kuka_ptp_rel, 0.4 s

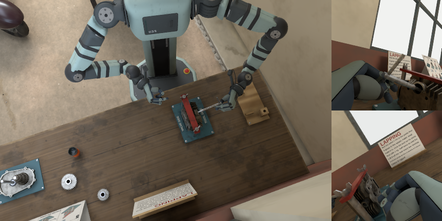R joints 49 45 58 131 -67 25 -70, 378 -13 101, 28 94 -17, 96 -29 -1, 0, tips 17 37 67, 15 40 104, 5 37 62, -8 34 55. L joints 86 63 25 104 -65 -12 -45, 453 205 105, 20 -93 -29, -91 -7 -41, 0, tips 13 -52 97, 18 -36 103, 4 -24 95, -9 -37 46. Torso joints 771. Base. Camera 834 -45 1335, -31 2 -95, 13 99 -2

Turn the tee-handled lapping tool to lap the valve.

R: PTP_REL {A1 -0.20, A2 -0.15, A3 0.03, A4 0.13, A5 -0.24, A6 0.02, A7 -0.47}
L: PTP_REL {A1 12.65, A2 6.70, A3 -6.35, A4 9.70, A5 14.06, A6 5.39, A7 7.44}
SET_base({forward 0.1, left -0.3, turn_left -0.05})
